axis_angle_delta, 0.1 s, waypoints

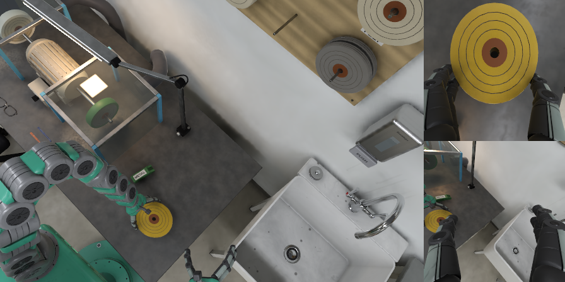R 458 -263 466, 78 38 -50, 60 -68 42, 126, tips 0 -75 146, 12 74 147, -12 74 147. L 435 20 64, 5 -38 -92, -99 -11 -1, 126, tips 0 70 147, 12 -77 145, -12 -67 149. Camera 367 -174 1465, 35 13 -93, 64 -76 13

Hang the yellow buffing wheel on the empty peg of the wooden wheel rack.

right position: 0.0 0.0 0.0; rotation: 0.60 0.20 -0.78 0.1
left position: 2.4 0.1 6.5; rotation: 0.36 -0.92 -0.13 0.4; gripper: 11.0; thumb: 0.0 -2.4 0.5; index: 0.0 2.0 0.6; middle: 0.0 1.6 0.4
